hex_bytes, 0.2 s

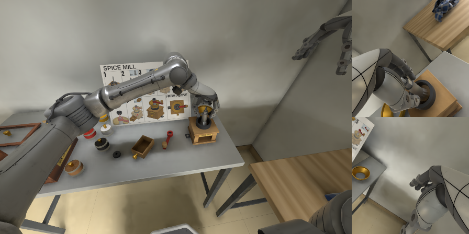R 415 138 388, 0 100 -1, -18 0 98, 104, tips 9 -10 133, 25 112 135, 7 113 135, -11 113 131. L 119 358 406, 7 100 -1, -100 7 2, 33, tips 15 -27 134, 26 -76 135, 6 -75 135, -11 -44 67. Base. Camera 491, 0 68 74, 100 0 0

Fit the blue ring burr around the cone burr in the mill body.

8008008008008008000008008008008008008008008008008008008007FE8017FB800800800AC77FD81680680080080080080080080080280F800800800
